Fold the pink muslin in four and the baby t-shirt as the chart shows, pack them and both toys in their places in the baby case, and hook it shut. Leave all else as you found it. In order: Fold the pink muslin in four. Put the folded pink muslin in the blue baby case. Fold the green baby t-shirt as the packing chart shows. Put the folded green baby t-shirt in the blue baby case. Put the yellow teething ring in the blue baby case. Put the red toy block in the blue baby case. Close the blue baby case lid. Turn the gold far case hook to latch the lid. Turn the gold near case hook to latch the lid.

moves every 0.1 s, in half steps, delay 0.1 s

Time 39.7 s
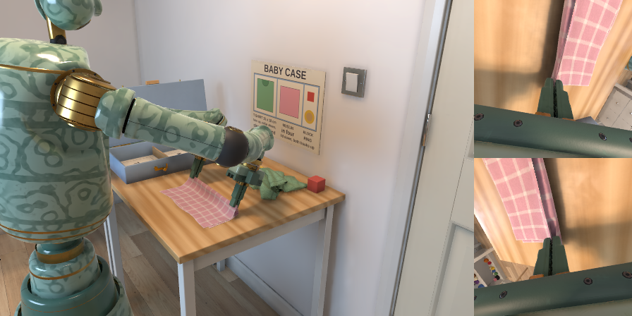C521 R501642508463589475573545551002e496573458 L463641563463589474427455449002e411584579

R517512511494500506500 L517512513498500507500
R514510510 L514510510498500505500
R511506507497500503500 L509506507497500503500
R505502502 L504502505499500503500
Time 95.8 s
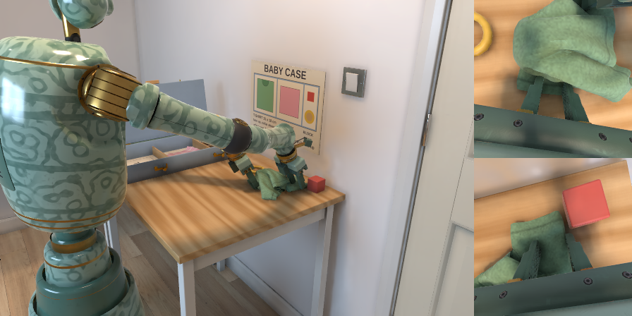C521 R557647557535591524558500418040e499577486 L517647562545588512526499403030e423581564

hold
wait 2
R500504500500500500500
L500502500
hold
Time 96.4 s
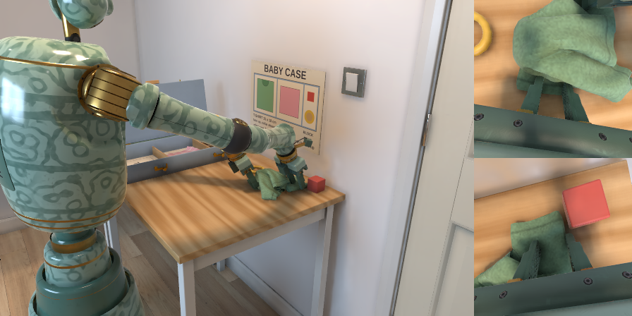C521 R557647557534591525558500418040e499577486 L517647562545588512526499403030e423580563

hold
hold
hold
L500502500
L500504500
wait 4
R500504500500500500493 L500504500500500500496
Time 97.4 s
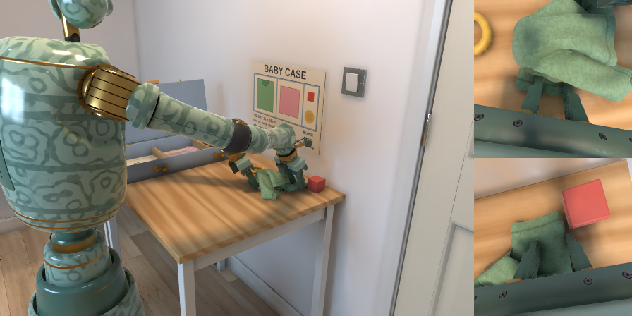C521 R557647557534591525558500418040e499577486 L517647561546588512526500403030e423580563

hold
hold
hold
R499504498498500501493 L498504501500500500495
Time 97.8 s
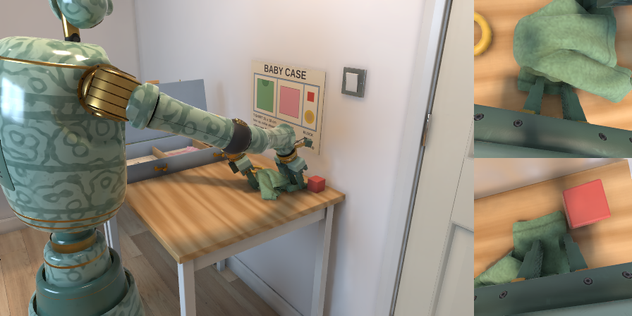C521 R557647557534591525558501418033e499577486 L518647561546588512526500403027e423580563

hold
hold
hold
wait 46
R500504500499500498493 L498504501501498502494
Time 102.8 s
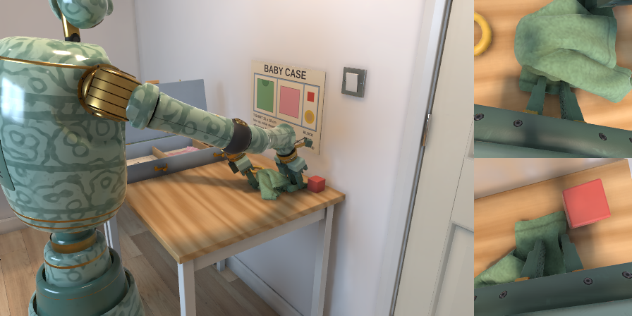C521 R557647557534591525558501418026e499577486 L518647561546588512526500403022e423581564

hold
R499502498
hold
hold
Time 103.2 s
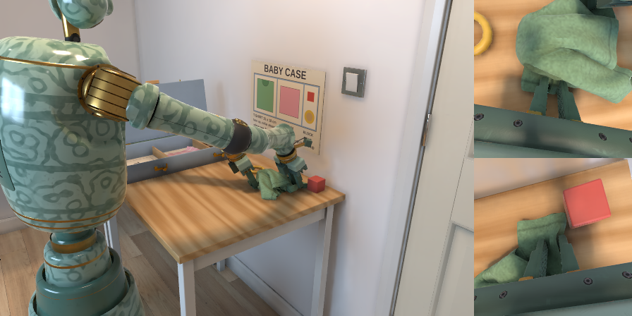C521 R557647557535590525558500418020e499577486 L517647561546588513526500404016e423581563

R501504497498500501493 L500502500500500500495
hold
hold
R500502500500500500495 L498502501498500501497
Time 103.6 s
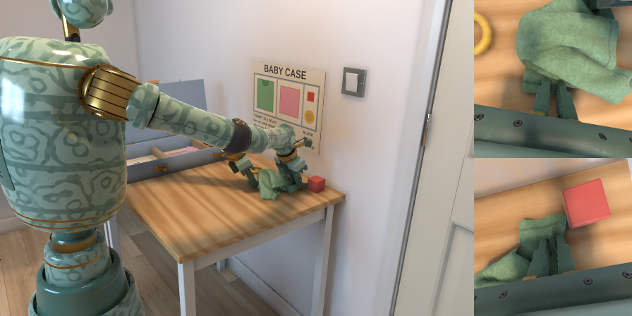C521 R557647557534591524558500418013e499577486 L518647561546588513526500403011e423580563

L498502501498500501497
L498504501500500500497
R499502498
L498502501501500502504
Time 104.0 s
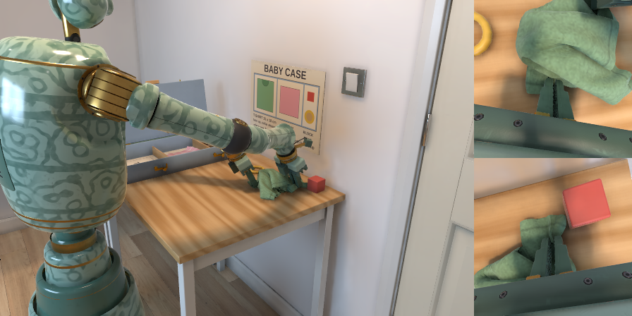C521 R557647557534591525558500418007e499577486 L517647562546588512526500403003e423581563

hold
hold
hold
L500502500500500500495
hold
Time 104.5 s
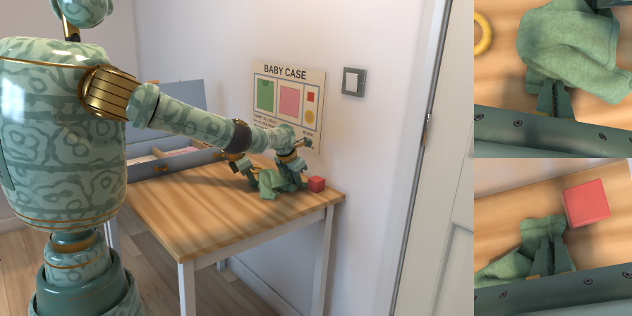C521 R557647557534591525558500418007e499577486 L517647562545588512526500403005e423580563

hold
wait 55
L497502499
R499498498 L497500497
R499490498 L494496496
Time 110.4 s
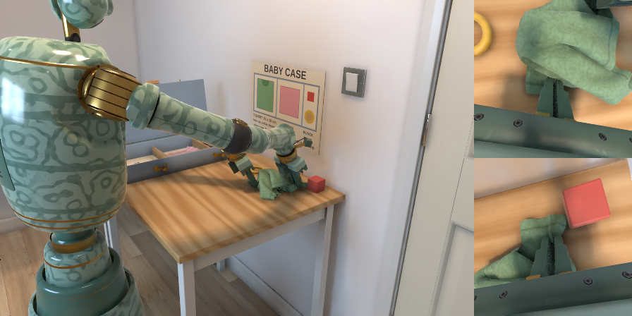C521 R557647557534591525558500418007e499577486 L517647561545588512526500403003e423580563

R497480497500500500495 L491488493
R495472498 L488480490
R494464496 L484476486
R495462493 L484474485
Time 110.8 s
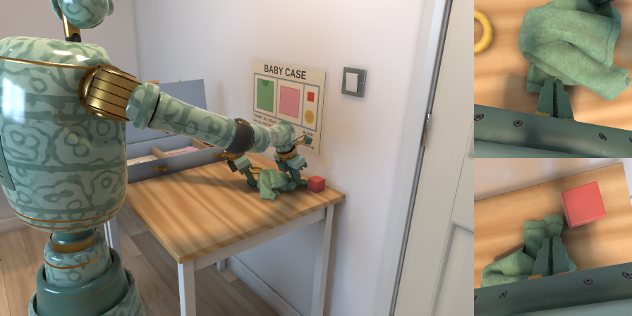C521 R556644556534591525558501418004e501576483 L516645560545588512526500403003e421582566

R494464494 L482472485
R494466496 L483472483
R496466495500502500500 L484474480e495502515
R495468493 L485474476
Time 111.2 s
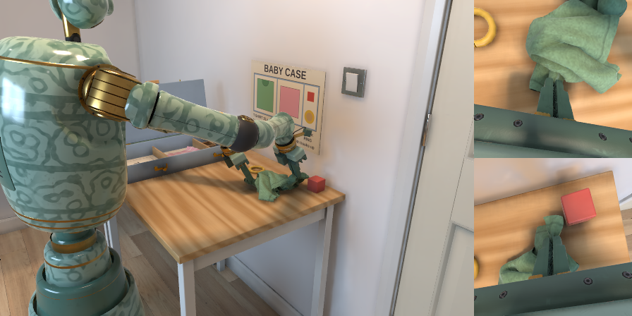C521 R556635555535591525558500418004e504572478 L512639556545588512526500403003e418585571

R495472491500504500500 L485474471
R496472489498506501500 L487474464498498501500
R496472489498508501500 L488472460
R497472486500508500500 L488470460500498500500
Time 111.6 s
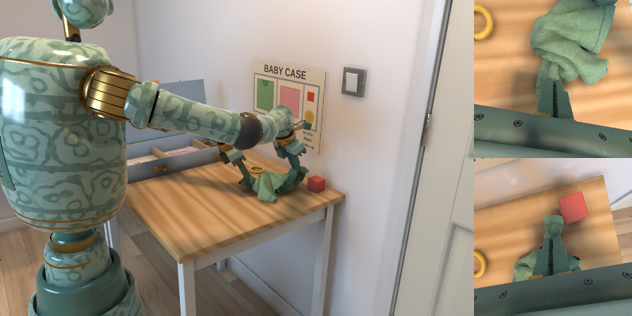C521 R555629554535591523554500416004e506569476 L510633550545588512527500404003e418585570

R497472486500510500500e512476485 L488470462
R495470487500510500500 L487470464500498500500
R496468489500510500500 L485468469500496500500
R494468489500510500500 L485466476
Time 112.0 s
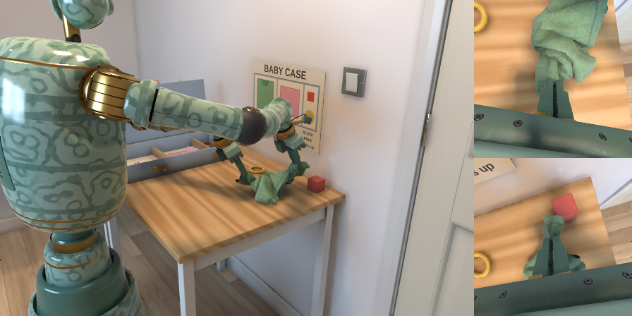C521 R554623551537591521549500413004e508565473 L507627542545588513528500404003e419586568

R491466488499510503500 L482464481500500500500
R490464489498510505500 L480462486500504500500
R487460488496510508500 L479458489500506500500e498494513
R487454488496512508500 L480454490502506499500
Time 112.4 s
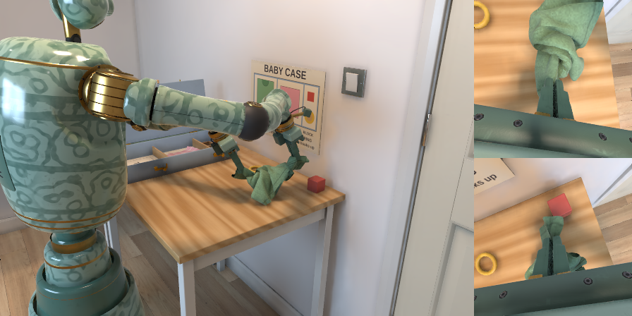C521 R553616549536592517542500409004e510561471 L504619539545588513528500404003e418586569

R486452486496512508500 L480448490501506497500
R484452486496514508500 L478446491499506498500
R484452485496514508500 L478446493500508500500
R484452485497514510500 L480448492500508500500
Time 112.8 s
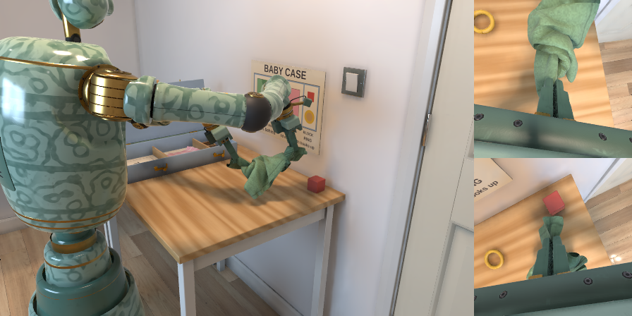C521 R550607546533594512534501406004e511554470 L499609537547587511523499403003e419584571

R484452486497514510500 L480450492502508499500
R485454488496512508500 L481450494501508497500
R485458488496512508500 L483452495499508498500
R487462488498512507500 L484458497500508500500
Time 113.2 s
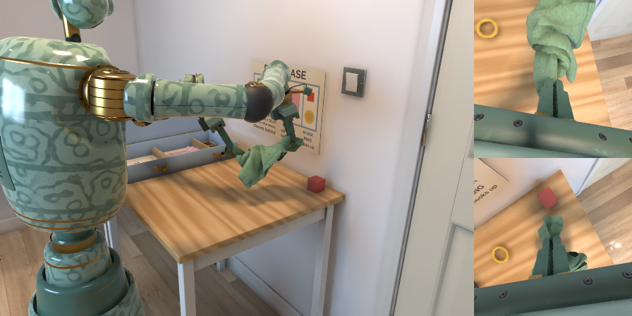C521 R547597543528596508525500403004e512548470 L496598535549587508517500401003e419582573

R488466490498510505500 L486464497500506500500
R491472493498506505500 L490470495500504500500
R492480496499504503500 L492478496
R495486498499504503500 L495486498500502500500
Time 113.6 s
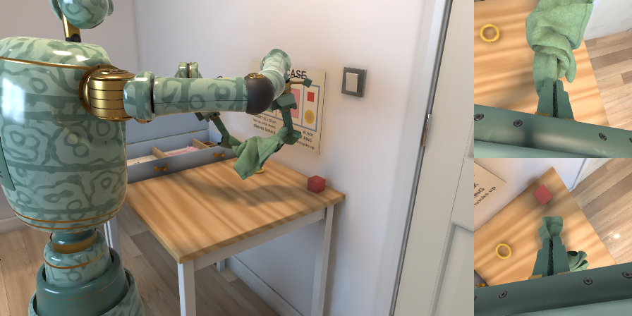C521 R545591542524597505519500402004e512545470 L493591535549587506513500401003e420580573

hold
R499498498
R499500498
hold
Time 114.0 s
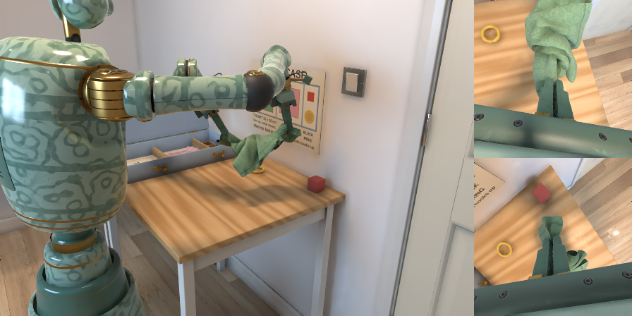C521 R544589541523597504518500402004e512544471 L493590535549587506513500401003e421579574

hold
hold
hold
hold
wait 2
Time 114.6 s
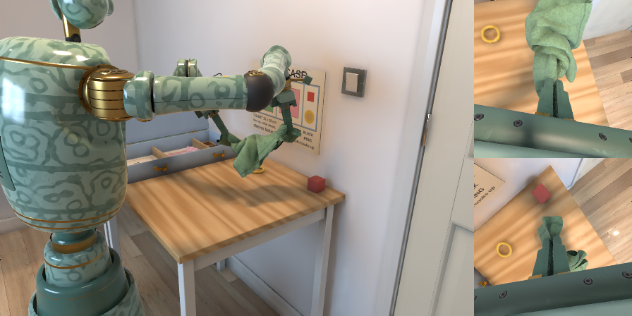C521 R544590541523597504518500402004e512544470 L493590535549587506513500401003e421579574

hold
hold
R494500496500504500500 L494500500500504500500
R488502490500508500500 L487500500500506500500
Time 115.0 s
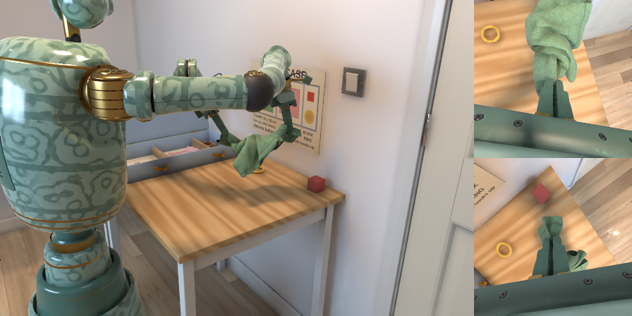C521 R544590541523597504518500402004e512544470 L493590535549587506512500401003e420580574

R481504482501512502500 L478504499501512502500
R472506474501518504500 L471506498501516502500
R463510469500522506500 L466510500501520504500
R459512464500526506500 L461512499500522506500
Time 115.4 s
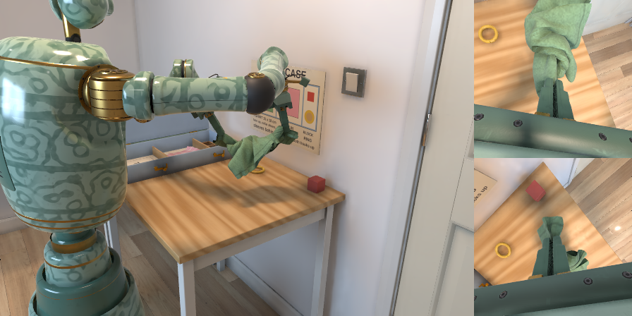C521 R540591537522597502507501400004e512546465 L488591535549587502503500400003e417582577

R456512461500528506500 L458512502500526506500
R451514458500530506500 L456512503500528506500
R449514459501532508500 L459514504500528506500
R451514458501532508500 L462516507500528506500
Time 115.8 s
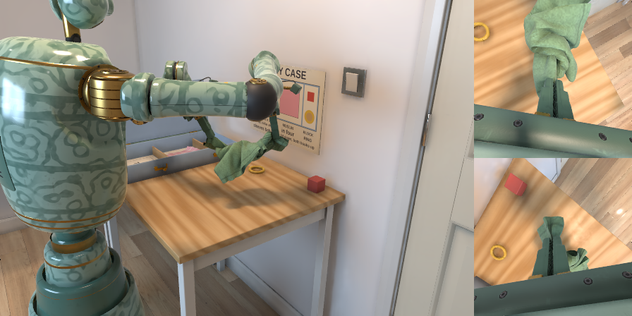C521 R532593530519598499490501401004e513547460 L481593535546589494487500401003e414584581

R454516461498530507500 L467516510499528504500
R456516467498528507500 L472514512501526504500e477520513
R456516473500528506500 L478514514502524506500
R457516475504528505500 L483516517504524505500
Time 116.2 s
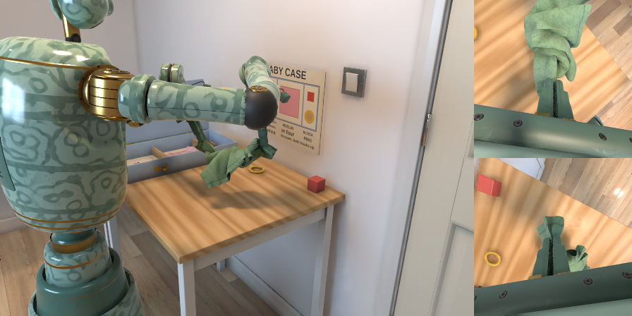C521 R521597522513599495466500406004e512551452 L473597537540590485466500406003e408589586

R457516475505530507500 L484516521504526505500
R453518476505530507500 L482518521504528505500
R451518477505530507500 L483520523504530505500
R450520480505530507500 L483520523504530505500e479514507
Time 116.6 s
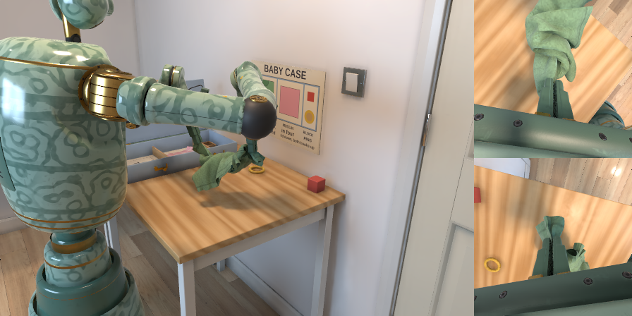C521 R512601517509600496447501415004e511556447 L470601541534592481448501415003e404591589

R450522480503532508500 L484520525504530505500
R452522483503530508500 L483522523504528505500
R456522484505528507500 L485522524504528505500
R459522487504526505500 L487522522504526505500
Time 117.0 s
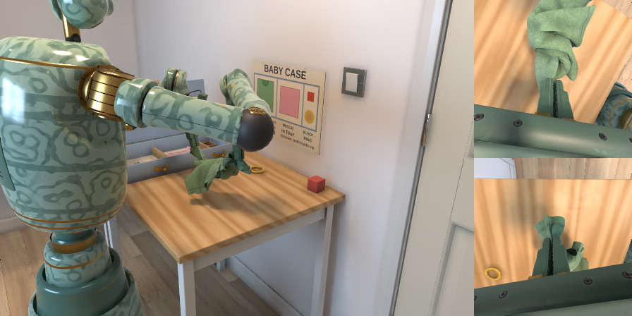C521 R502606513503600498430501429004e509562443 L466606546526594477431501427003e400593591

R466524487504522505500 L490524519503522503500
R471524491501518504500 L493524517503518503500
R478526493501514504500 L497524514501516504500e491516488
R487524498501508502500 L502524510501512502500e493518486
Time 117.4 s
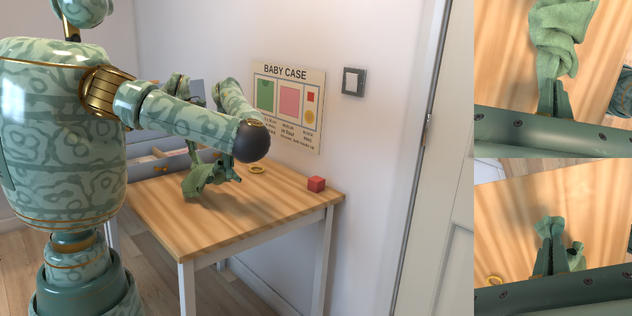C521 R495611510500600499420500440004e508566441 L465611550519595475421500439003e397595590

R498526501 L507528508503506501500e496516484
R506528506500502500500 L512528510505502502500e499512485
R515532512 L517532513505500502500
R523534515502500499500 L523534515
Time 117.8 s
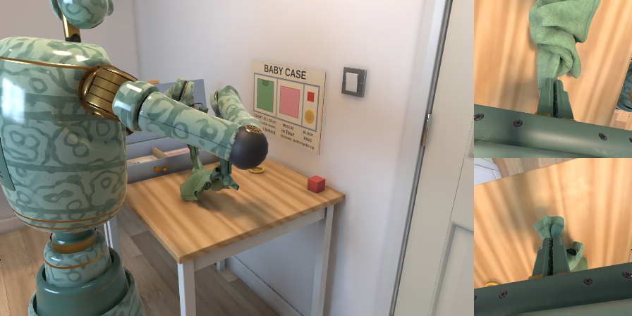C521 R495617511500600499418499443004e507570441 L466617553516596476418499443003e397598587

R528536520 L528534520503500501500
R532534523 L531534521504500501500
R532534523 L533534520
R532534523 L531534521
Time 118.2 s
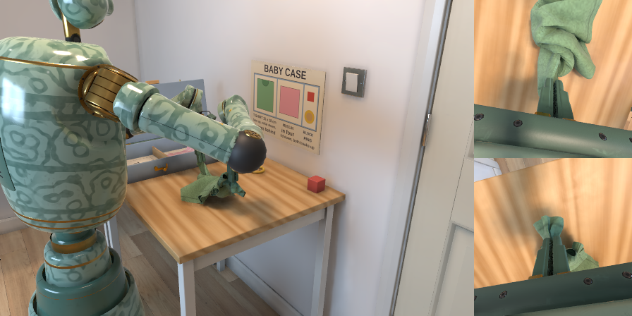C521 R501624515500600500418500442004e506573444 L472624557515596478418500443003e399599582

R529530521 L528530520502500499500
R526528518 L525528516
R523526515 L523524515
R520526514e501504515 L520524514
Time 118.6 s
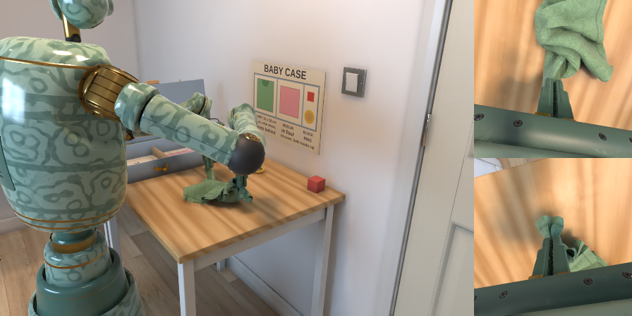C521 R507631519500600500418499442004e505576448 L478631561515597479418500443003e402599579

R517526513e501502515 L517524513
R517524513 L517526513
R515524512 L517524513
R515524512 L517522511
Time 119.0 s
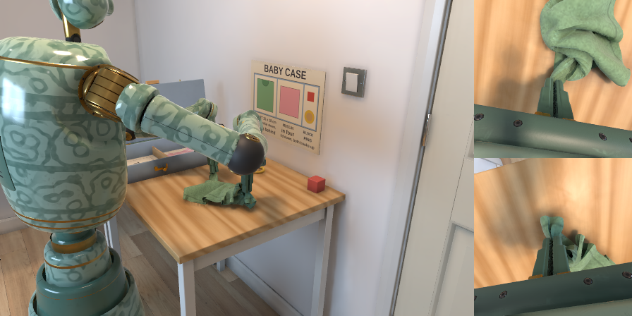C521 R511637522500600500418500442004e505577451 L482637563515597479418500443003e403598578

R514520510 L513520508
R512516509 L511518507
R508512505 L506512506
R505508502 L504506505
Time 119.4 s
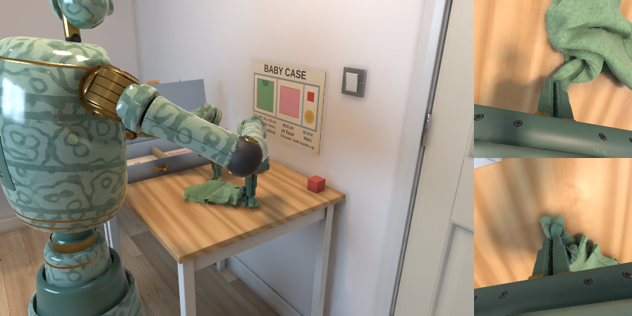C521 R514641524500600500418500442004e505578454 L485641565515597479418500443003e405597577

R501502502 L503502501
hold
hold
hold
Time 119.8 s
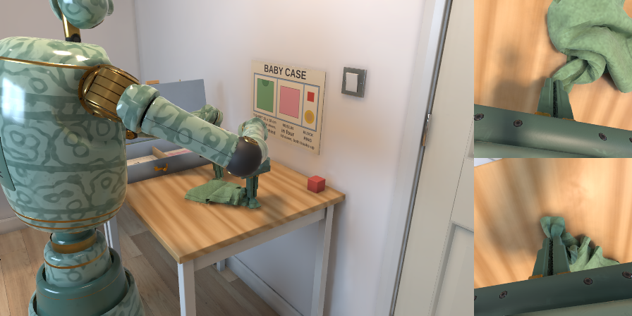C521 R514642524500600500418500442004e505579454 L485642566515597479418500443003e405597577

hold
R500500500500500500510 L498498501500500500510
R500500500500500500506 L498498501500500500507
hold
R499498498
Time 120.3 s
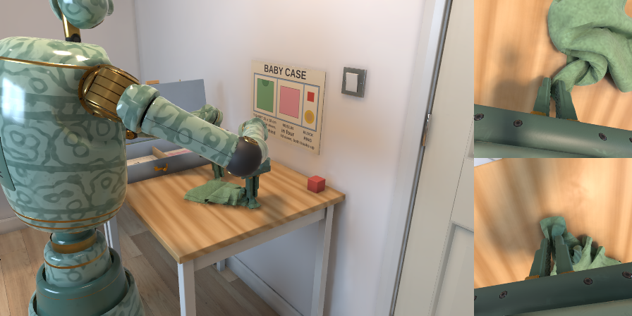C521 R514642524500600500418500442009e505579454 L485642566515597479418500443010e405597577

R499498498500500500511 L500500500500500500511
L500498500
hold
hold
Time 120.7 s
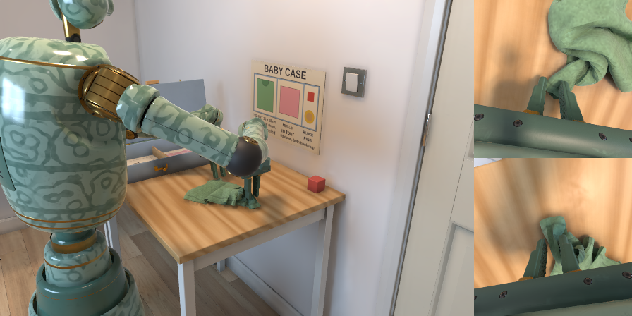C521 R514642524500600500418500442020e505579454 L485641566515597479418500443021e405597577

R500496500500500500510 L498498501500500500510
hold
R499492498500500500503 L496492501500500500503
R499486496 L494486502
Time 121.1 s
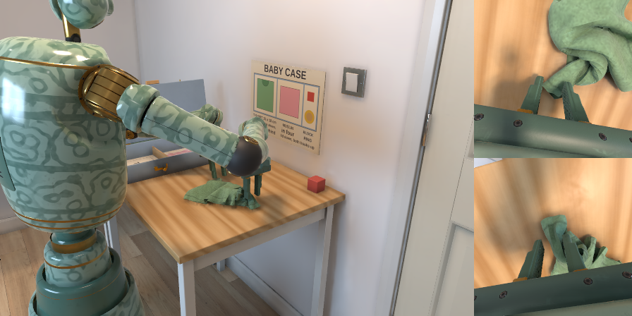C521 R514641524500600500418500442033e505578454 L485641566515597479418500443034e405597578

R500474494500500500503 L493476505500500500503
R501466491 L492466507
R500462489500500500504 L489460506500500500504
R498462490 L489462504e498498505
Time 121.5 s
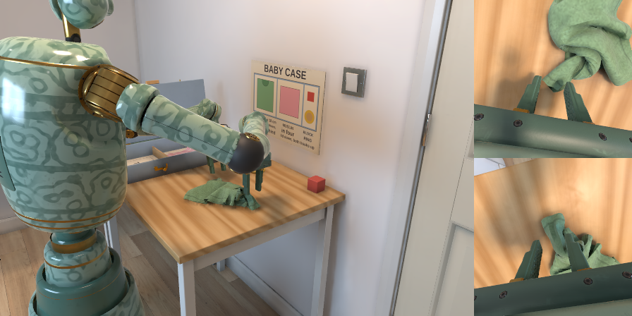C521 R515636523500600500418500442040e506576452 L484636567515597479418500443041e405597579

R500464487500498500500 L485466501500498500500
R498468484501494502500 L481470494501494502500
R495470481503488503500 L474472488501486504500
R494472479506480504500 L467472480503480503500
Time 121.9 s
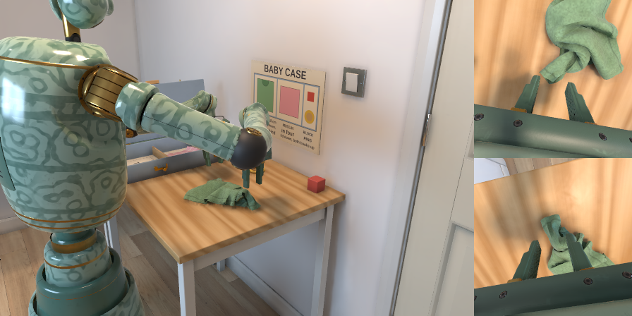C521 R515629520499600501420500440040e507572449 L481629567515597480420500440041e403597581

R491474476506476504500 L462474478503478503500
R491476476506476504500 L460476478503476503500
R493480479504478505500 L465482481501478504500
R495486485504484505500 L473488484501484504500
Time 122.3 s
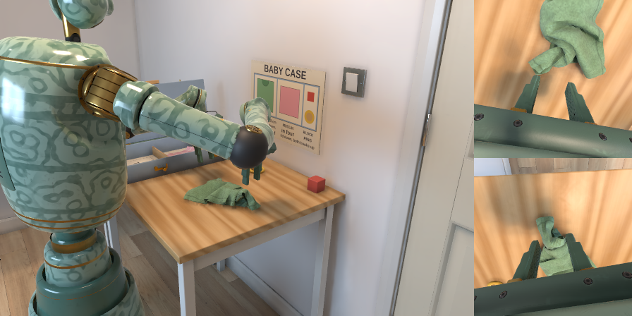C521 R513623515495600505432500426040e507568441 L472623562517597485432500426041e399599584

R495492493503490503500 L483494489501490504500e497502503
L492496495
hold
hold
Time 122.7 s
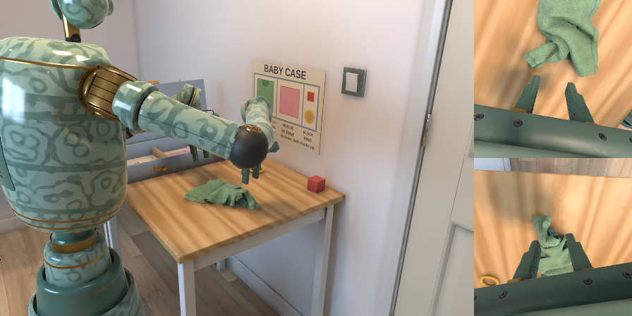C521 R512622514493600506436500423040e507568440 L470622561516598487436500423041e398599584

hold
R497500499500498500500
R497500497499494498497 L499500498
R493502498499488496500 L498504494500498500500
R491502499499484496500 L495506493500496500497
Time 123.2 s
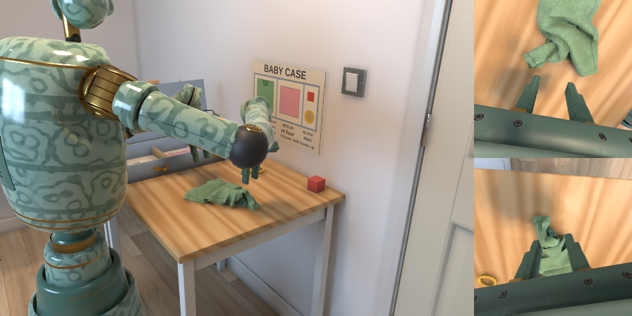C521 R512622514494600505438501421037e507568440 L470622561516598486436500423041e398599584

R487504498498478494500 L495506491500496500500
R486506497497474492500 L494506489500496500500
R485506499497472492500 L495508485500494500500
R483506500497470492497 L495510485500492500500
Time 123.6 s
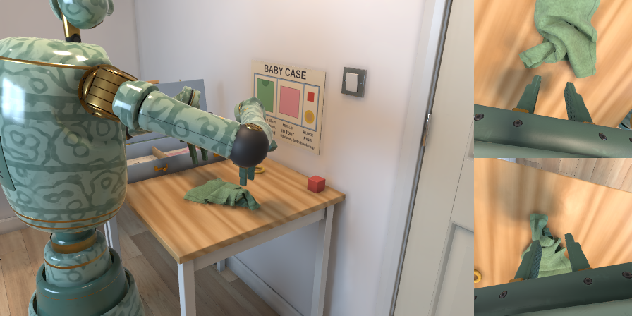C521 R509624514498600503454502411037e507567440 L469624558516598487439500421038e397600583

R482506498497466491500 L492512484500494500500
R482508498497464491500 L492512484501494502500
R483508500498464490500 L491512482501492502500
R483508500498466490500 L491514480502490499497
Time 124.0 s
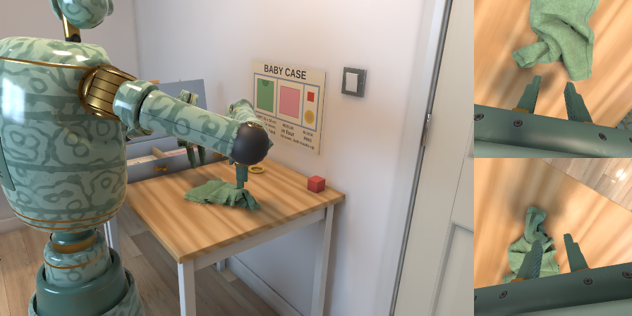C521 R506626514504600501478502402034e508567441 L468627555516598488443499418038e396602582

R483510500497466491500 L491514480502492499500
R484510502497468492497 L490514478500492500500
R486510503497470492500 L491514480498492501500
R489508504499472492500 L490516478501490502500e493514481
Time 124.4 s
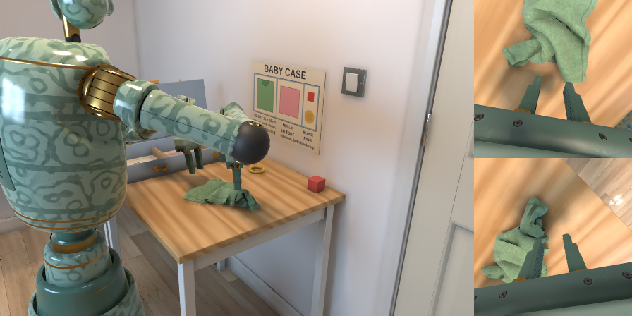C521 R503628514510599501501501400031e508566443 L466630550517598490449500414035e395604579

R489508504500474494500 L490516478501490502500
R489510506502474493500 L492514477500492500500
R489514506502474493500 L491514480500492500500
R490516508504474492500 L491514482500492500497
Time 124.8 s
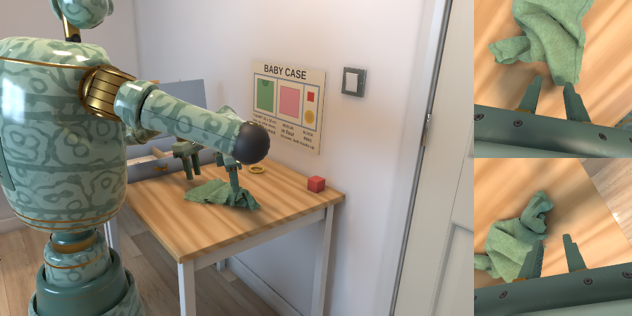C521 R501630515515599504521500402031e508567443 L464633546517598491454500411035e393607576

R490518508504474492500 L491514482501492502500
R490518508502474493500 L491512482501492502500
R491518510502474495500 L492512484500492500500
R491518510502474495497 L493510486500494500500
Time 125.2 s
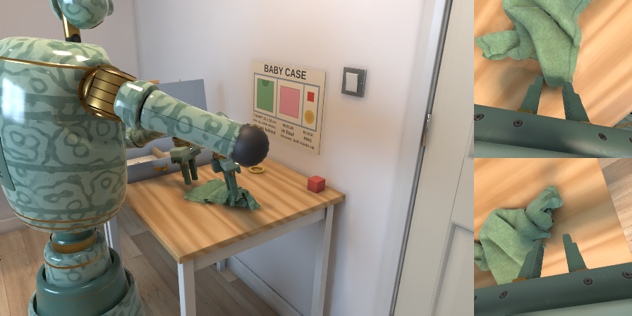C521 R499634517518598508539501408031e508569444 L463636542516598492460500408032e392609573

R490518508502476495497 L493510486500494500500
R492516507502480495500 L495508487
R493514505502484495500 L496506489500496500500
R494510506502486495500 L497504491
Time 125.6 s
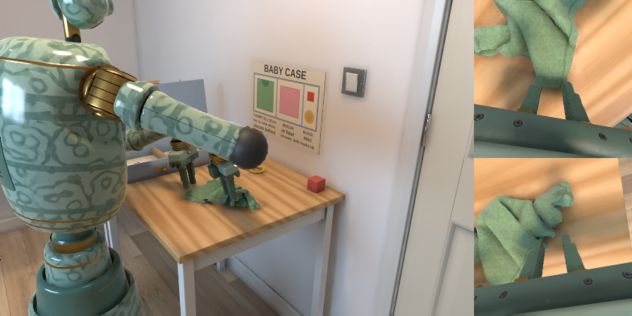C521 R497638518520597513553500415028e507570444 L462638540517598493463500407032e391610572

R495508504501490497500 L496504495500498500500
R496506501501494497500 L497502497500498500500
hold
R500500500500498500500 L499500498
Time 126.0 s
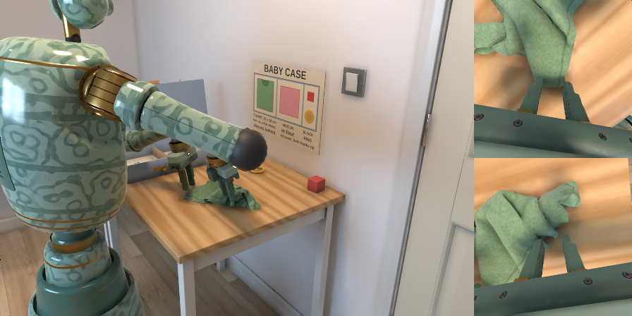C521 R496639519521597515557500418028e507571444 L461639539517598493464500407032e391610571

R500498500
hold
hold
Le510484528
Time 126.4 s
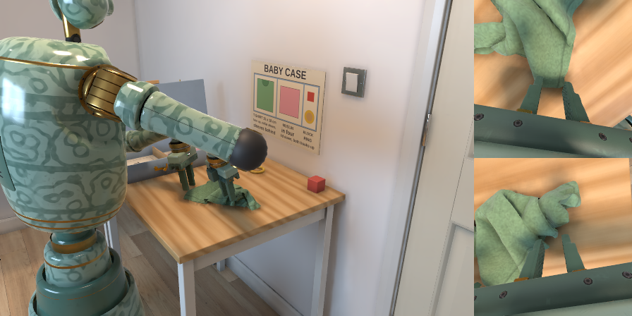C521 R496639519521597515558500418028e507571444 L461639539516598493464500407032e391610571

Le521464558
L499500503e528450571
L498500501501500502500e529444568
L496500501e531440561
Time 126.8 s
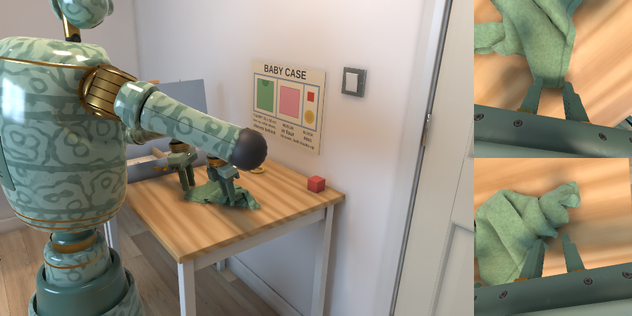C521 R496639519521597515558500418028e507571444 L462639539517598494464500407032e396601584

Le530436555
L499500503e528438547
Le517460528
hold
